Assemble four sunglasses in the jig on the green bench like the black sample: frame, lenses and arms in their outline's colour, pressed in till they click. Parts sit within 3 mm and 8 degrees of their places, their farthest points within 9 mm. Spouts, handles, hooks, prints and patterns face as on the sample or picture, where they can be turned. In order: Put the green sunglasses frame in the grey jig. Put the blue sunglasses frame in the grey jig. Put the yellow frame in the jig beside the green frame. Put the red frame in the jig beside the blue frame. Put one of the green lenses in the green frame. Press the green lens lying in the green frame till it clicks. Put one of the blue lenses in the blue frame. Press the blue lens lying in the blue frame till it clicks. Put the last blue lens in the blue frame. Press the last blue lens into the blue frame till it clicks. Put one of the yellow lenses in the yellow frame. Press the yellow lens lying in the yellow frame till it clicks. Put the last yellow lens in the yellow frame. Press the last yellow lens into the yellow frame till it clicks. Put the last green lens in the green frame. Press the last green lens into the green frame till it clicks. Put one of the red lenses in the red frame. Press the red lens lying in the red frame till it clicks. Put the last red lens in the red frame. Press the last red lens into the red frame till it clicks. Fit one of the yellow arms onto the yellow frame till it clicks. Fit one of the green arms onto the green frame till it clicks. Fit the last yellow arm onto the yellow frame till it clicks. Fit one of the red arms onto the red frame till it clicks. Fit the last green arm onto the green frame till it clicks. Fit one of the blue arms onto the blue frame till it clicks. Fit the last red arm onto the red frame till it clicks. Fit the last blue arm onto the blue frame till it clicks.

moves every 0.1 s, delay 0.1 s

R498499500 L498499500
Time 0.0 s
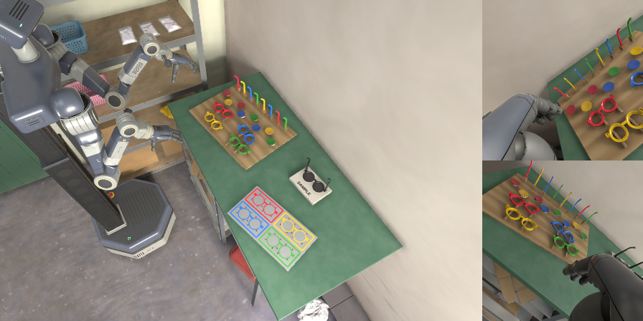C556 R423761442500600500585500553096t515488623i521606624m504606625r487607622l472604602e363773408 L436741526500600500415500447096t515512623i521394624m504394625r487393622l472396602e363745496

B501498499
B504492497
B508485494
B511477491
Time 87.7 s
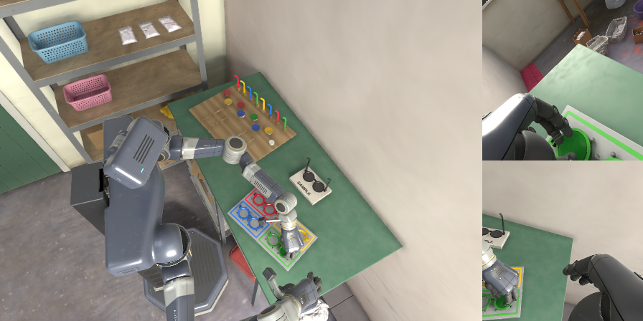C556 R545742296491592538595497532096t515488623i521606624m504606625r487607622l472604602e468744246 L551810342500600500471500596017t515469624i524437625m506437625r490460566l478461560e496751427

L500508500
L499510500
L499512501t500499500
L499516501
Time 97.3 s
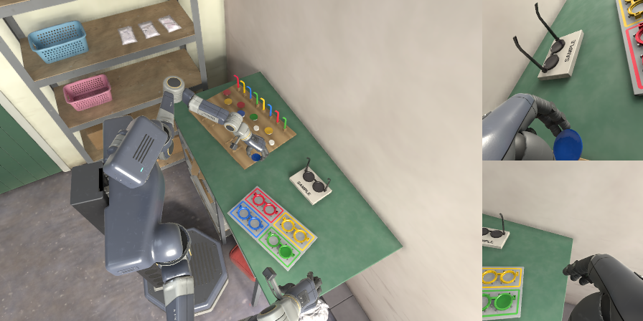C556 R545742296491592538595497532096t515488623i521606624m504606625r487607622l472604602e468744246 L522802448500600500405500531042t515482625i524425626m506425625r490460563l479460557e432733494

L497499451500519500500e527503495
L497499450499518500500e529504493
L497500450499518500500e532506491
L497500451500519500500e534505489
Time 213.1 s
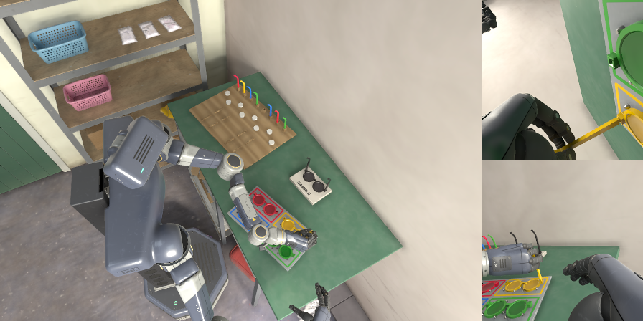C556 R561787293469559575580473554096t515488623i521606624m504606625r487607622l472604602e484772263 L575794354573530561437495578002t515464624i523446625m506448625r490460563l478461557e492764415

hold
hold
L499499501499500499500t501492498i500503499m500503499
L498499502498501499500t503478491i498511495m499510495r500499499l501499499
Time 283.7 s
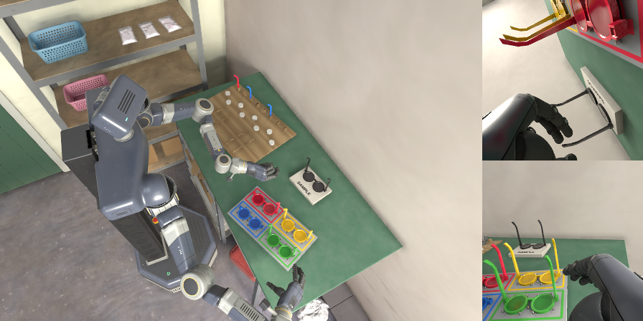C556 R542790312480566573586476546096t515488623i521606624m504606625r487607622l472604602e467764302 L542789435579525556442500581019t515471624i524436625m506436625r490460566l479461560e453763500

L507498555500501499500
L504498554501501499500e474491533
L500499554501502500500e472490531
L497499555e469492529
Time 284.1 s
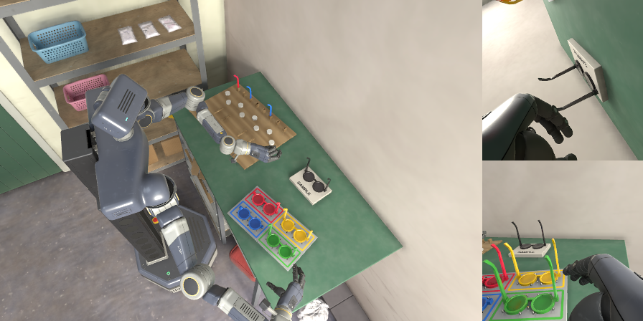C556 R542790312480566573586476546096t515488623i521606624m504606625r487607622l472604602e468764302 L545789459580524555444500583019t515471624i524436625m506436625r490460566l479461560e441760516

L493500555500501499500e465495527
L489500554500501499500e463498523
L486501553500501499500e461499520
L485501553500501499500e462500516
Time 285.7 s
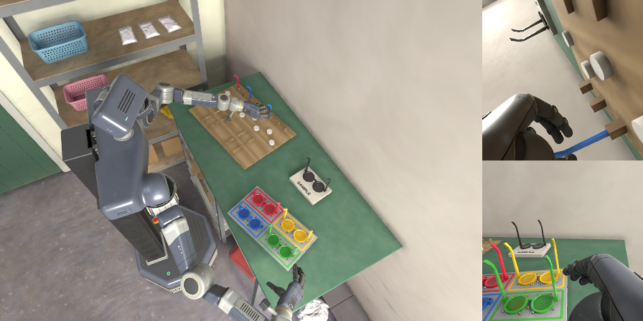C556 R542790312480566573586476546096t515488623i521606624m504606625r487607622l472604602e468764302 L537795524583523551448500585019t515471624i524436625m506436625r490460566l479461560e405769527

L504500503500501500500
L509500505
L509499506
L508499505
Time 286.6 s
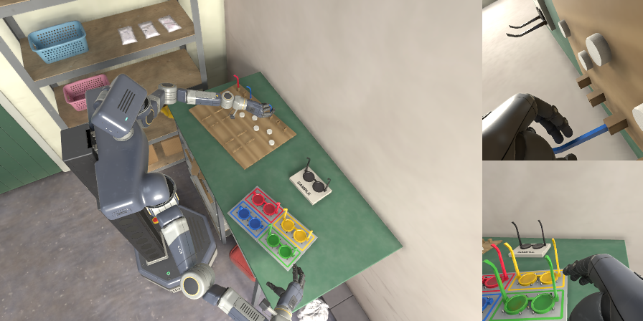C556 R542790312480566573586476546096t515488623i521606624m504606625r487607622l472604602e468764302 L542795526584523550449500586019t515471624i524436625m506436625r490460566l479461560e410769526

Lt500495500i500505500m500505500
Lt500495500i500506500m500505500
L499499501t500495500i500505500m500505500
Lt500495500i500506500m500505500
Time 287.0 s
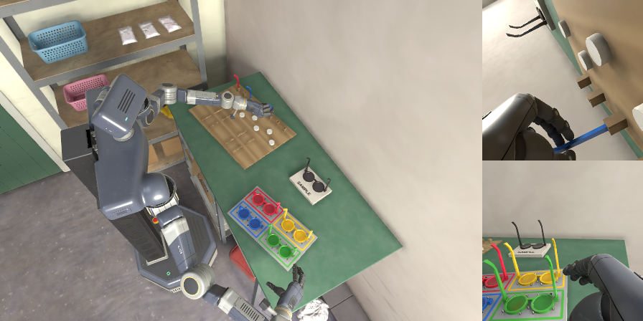C556 R542790312480566573586476546096t515488623i521606624m504606625r487607622l472604602e468764302 L542795526583523550449500586008t515465624i524442626m506442625r490460566l479461560e410769526

Lt500495500i500505500m500505500
Lt501497499i500502499m500501499r500500499l500500499
Lr500500498l500500498
Lr500500497
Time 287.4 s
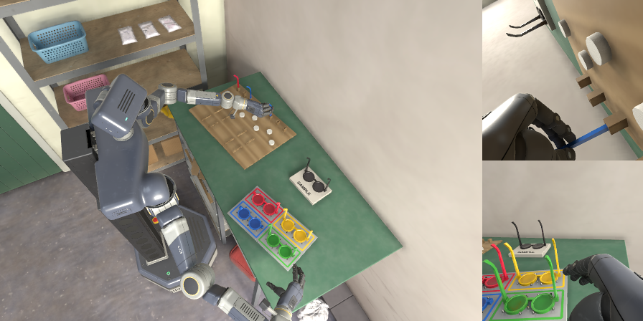C556 R542790312480566573586476546096t515488623i521606624m504606625r487607622l472604602e468764302 L542795527584523550449500586002t515463625i524446626m506446626r490460566l479460559e410769526

Ll500500498
hold
hold
L498493500t500497499i499502499r499499499
L498485500
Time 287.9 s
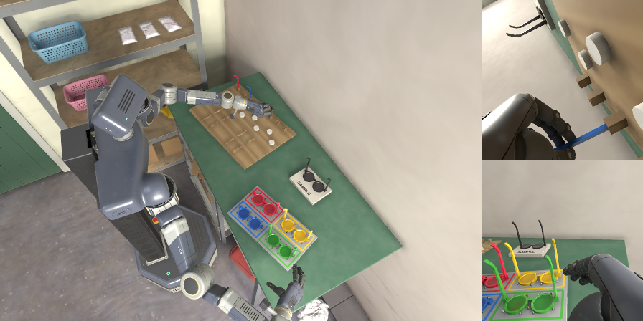C556 R542790312480566573586476546096t515488623i521606624m504606625r487607622l472604602e468764302 L542795527583523550449500586002t515462625i524445626m506445625r491460563l479460557e410768527

L495474498
L489467494
L476472484501501500500
L466484473501500501500
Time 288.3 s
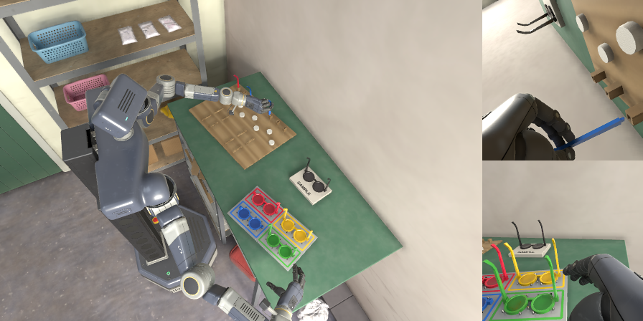C556 R542790312480566573586476546096t515488623i521606624m504606625r487607622l472604602e468764302 L539783524584523550449500586002t515462624i524445625m506445625r490459563l479460557e406755533

L471493461503499505500
L483497452505499508500
L495500448506498510500
L502502447507497511500
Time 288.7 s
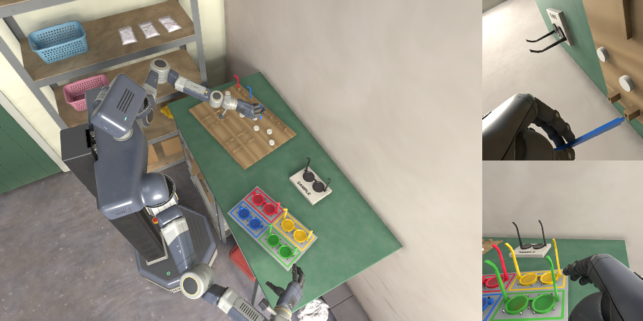C556 R542789312480566573586476546096t515488623i521606624m504606625r487607622l472604602e468764302 L528781506581527552448491585002t515462624i524445625m506445625r490459563l479460557e413730534

L504502447508497511500
L504502448507497510500
L504501448506497509500e550473460
L504501448505498508500e543494465
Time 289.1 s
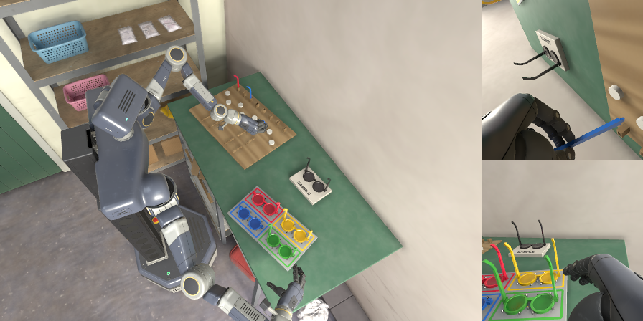C556 R543790312480566573586476546096t515488623i521606624m504606625r487607622l472604602e468764302 L531782482574533559447473581002t515462624i524445625m506445625r490459563l479460557e438711518

L504503448505498507500e539506467
L504504448504498506500e538506462
L504503447503498504500e535504458
L504503447502497502500e532507456
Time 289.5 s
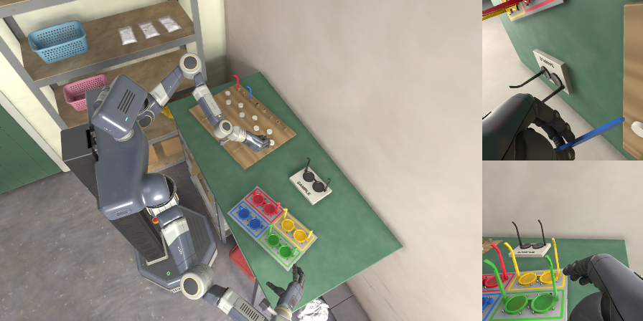C556 R542790312480566573586476546096t515488623i521606624m504606625r487607622l472604602e468764302 L533783459568536564448462576002t515462624i524445625m506445625r490459563l479460557e455713501

L504503447e528511456
L504502448500498500500e524513456
L503503449499498498500e521516455
L502503448498498496500e517516454
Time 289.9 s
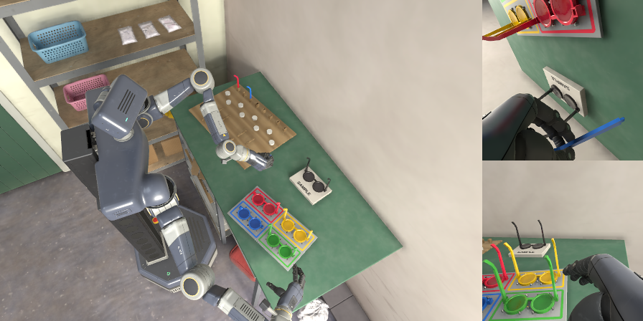C556 R542790312480566573586476546096t515488623i521606624m504606625r487607622l472604602e467764302 L536785436565535567445460574002t515462624i524445625m506445625r490459563l479460557e466718482

L500502448497498495500e513516454
L498501448496498494500e509517455
L495501448496498493500e505516455
L492501449496498493500e502517453
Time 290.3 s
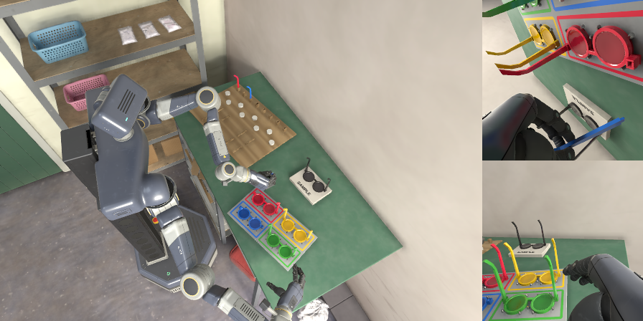C556 R543790312480566573586476546096t515488623i521606624m504606625r487607622l472604602e467764302 L536786412565533568440468573002t515462624i524445625m506445625r490459563l479460557e470725461

L489500450495498492500e498515455
L486501450494499491500e495517455
L482500451495499491500e491516455
L479498452495498492500e487514454
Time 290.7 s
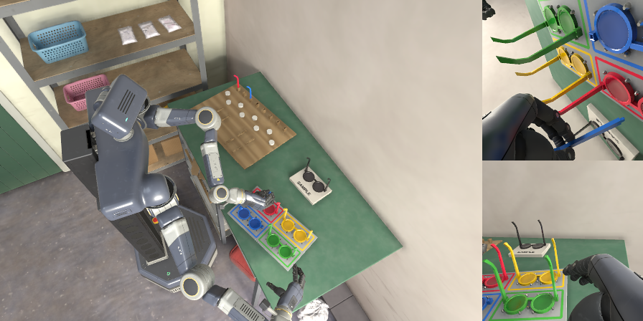C556 R543790312480566573586476546096t515488623i521606624m504606625r487607622l472604602e467764302 L532787389567531568435481573002t515462624i524445625m506445625r490459563l479460557e468732441

L477498453494498492500e484514454
L479499456494499491500e480514457
L491503473495499493500
L504506491496499495500
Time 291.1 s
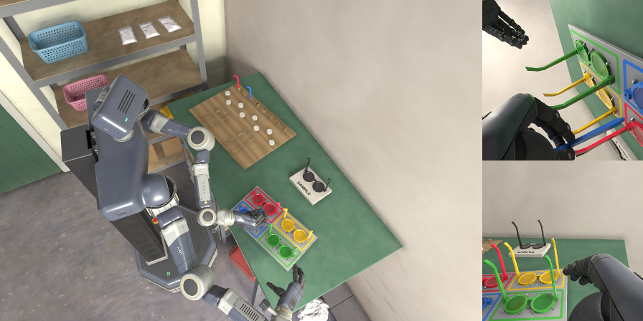C556 R542790311480566573586475546096t515488623i521606624m504606625r487607622l472604602e467764302 L523786369569528567431496572002t515462624i524445625m506445625r490459563l479460557e461738424

L508510501498500497500
L505510504
L501506502
L499501501
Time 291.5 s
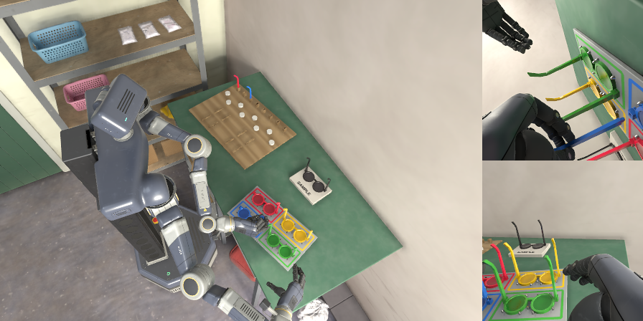C556 R543790312480566573586476546096t515488623i521606624m504606625r487607622l472604602e467764302 L527791369569527567430500572002t515462624i524445625m506445625r490459563l479460557e460741423

hold
hold
L499500501500498498500
L498501500500497497500
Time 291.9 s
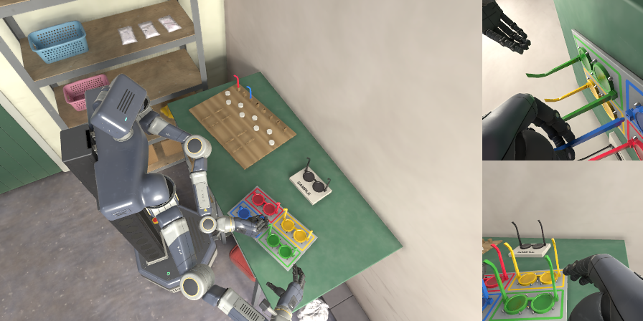C556 R542790312480566573586476546096t515488623i521606624m504606625r487607622l472604602e467764302 L527791369569527567430500572002t515462624i524445625m506445625r490459563l479460557e460742422

L498502499500498498500
L499502500
L498502501
L498502501
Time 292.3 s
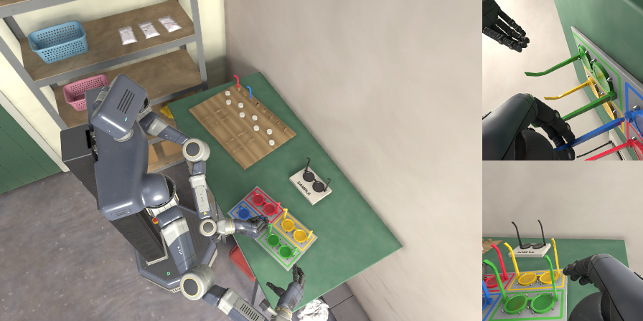C556 R542790312480566573586476546096t515488623i521606624m504606625r487607622l472604602e467764302 L526792368568525569428502570002t515462624i524445625m506445625r490459563l479460557e459743420

L499502501
L499502501
L498502501
L498501500
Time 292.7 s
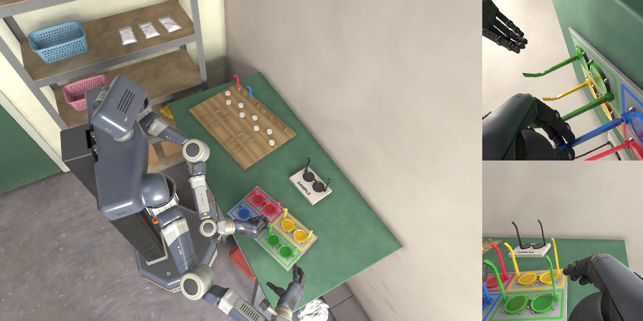C556 R543790312480566573586476546096t515488623i521606624m504606625r487607622l472604602e467764302 L526793368568525569428502570002t515462624i524445625m506445625r490459563l479460557e458744420

hold
hold
hold
L499499502500504500500t502486495i499506498m499506497
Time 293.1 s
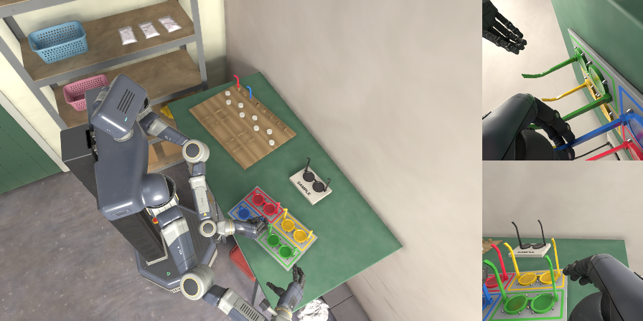C556 R543790312480566573586476546096t515488623i521606624m504606625r487607622l472604602e467764302 L526794368568525569428502570002t515462624i524445625m506445625r490459563l479460557e458745420

L498499502501507500500t504470485i497514494m499514492r500499498l500500499
L498499503501508500500t507457473i495522489m498521487r500500497l500499498
L498500503501508501500t507456471i494523488m498522486r500500497l501499498
L498501502i494524488r500499497l501499498
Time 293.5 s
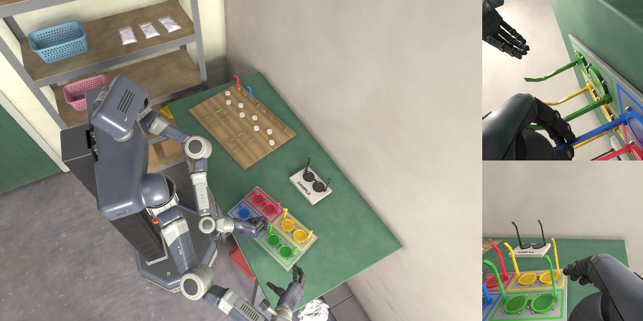C556 R543790312480566573586476546096t515488623i521606624m504606625r487607622l472604602e467764302 L526794369575525562436501577000t515459623i524446625m507446625r490459561l478460555e462742426

L499503501500501500500m497523486r500499497l500499498
L498505500i494524487l500500498
L498507501r500499498l500499498
L498509501
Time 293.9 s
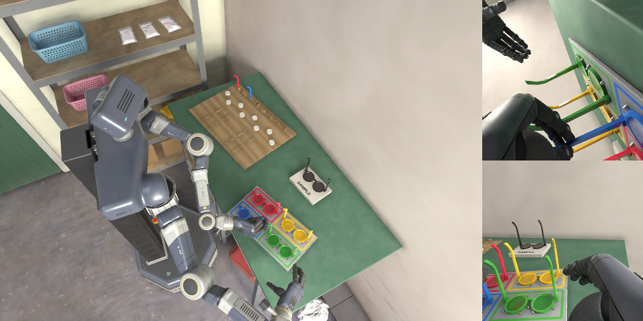C556 R542790312480566573586476546096t515488623i521606624m504606625r487607622l472604602e468764302 L526794368576524560438501578000t514459623i524447625m506446625r490458558l478459553e462742426

L498510501
hold
L497508501
L497504501e500499499
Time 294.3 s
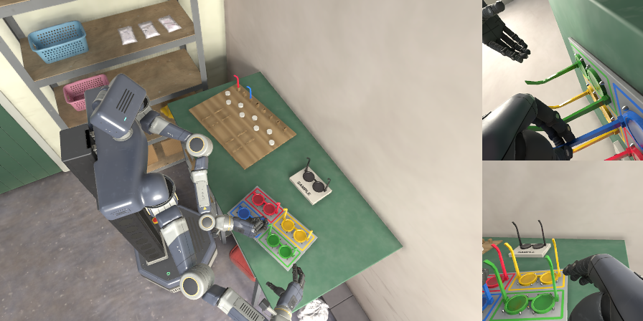C556 R542790312480566573586476546096t515488623i521606624m504606625r487607622l472604602e468764302 L527795369576523560438501578000t513460623i524447625m506446625r490458557l478458552e462743426

L497500501e500494498
L497498501e500495499
L497496501e500497499
hold
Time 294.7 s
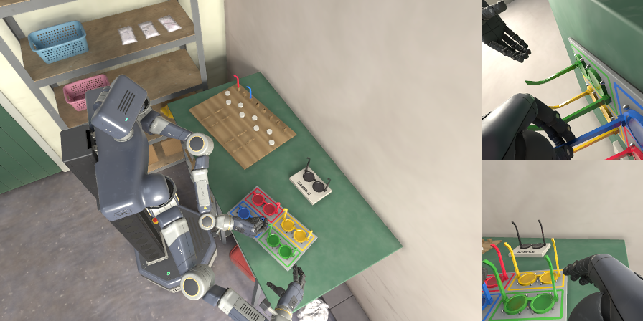C556 R543790312480566573586476546096t515488623i521606624m504606625r487607622l472604602e467764302 L527794369576525560438500578000t515460623i524447625m507446625r490458557l478458552e462741426

hold
hold
hold
L499499501498502501500
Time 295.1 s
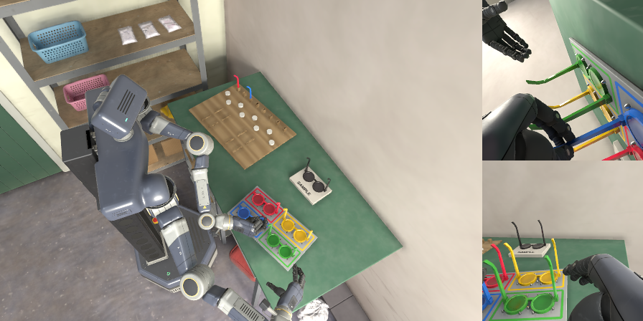C556 R542790312480566573586476546096t515488623i521606624m504606625r487607622l472604602e467764302 L526794369576525560438500578000t515460623i524447625m507447625r490458557l478458552e462740426

L499500502496503502500t506466481i495518491m498517490r500499499l500500499
Lt502487496i498506498m499506497r500500499l500500499
Lt500501500i500499500m500499500r500501500l500500501
Lt500502500i500498500m500498500r500500501l500500501
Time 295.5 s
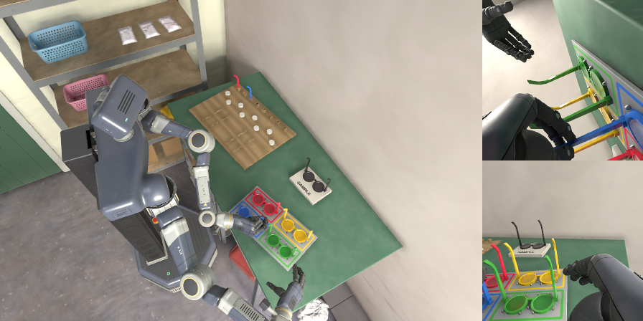C556 R543790312480566573586476546096t515488623i521606624m504606625r487607622l472604602e467764302 L526794369577528557440502580001t515461624i524446626m506446625r490458556l478458551e464740429

Lt500503499i500497499m500497499
Lt500503500i500496500m500496500
Lt500505500i499494500m500495500r500502503l501502502
Lr500501503l500501503
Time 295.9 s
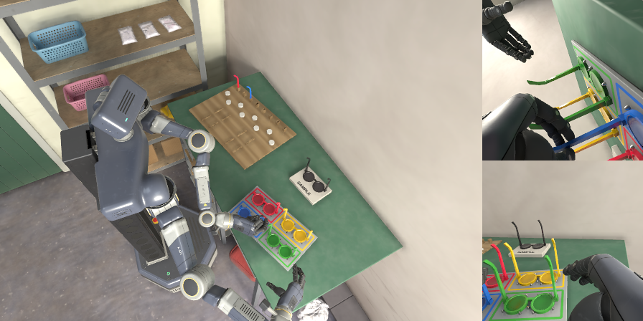C556 R543790312480566573586476546096t515488623i521606624m504606625r487607622l472604602e467764302 L526794369577528557440502580009t515465624i524441625m507441625r490458558l478458552e464740429

Ll501502505
L499499501r500502504l500500503
L498499501t500503500i500498500m500497500
L494499497t500503501r500502503l500500502
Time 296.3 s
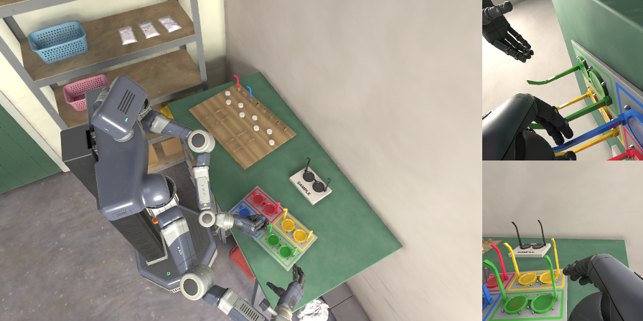C556 R543790312480566573586476546096t515488623i521606624m504606625r487607622l472604602e467764302 L526794369577528557440502580015t515468624i524438625m507438625r490460563l478460557e464740429

L488499493r500500502
L480500488
L476500484r500499502
L479499486l501501501
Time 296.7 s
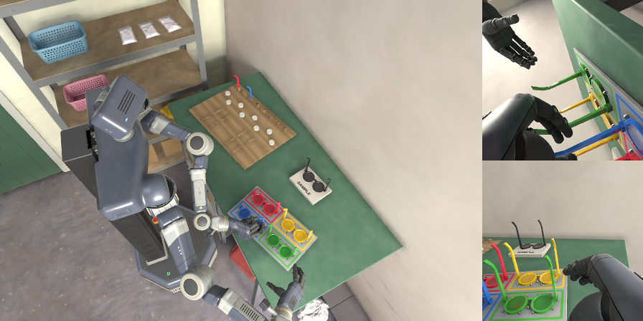C556 R543790312480566573586476546096t515488623i521606624m504606625r487607622l472604602e467764302 L519794364577528557440502580019t515471625i524437625m507436625r490460565l478460558e461741424

L485498491
L492499496
hold
hold
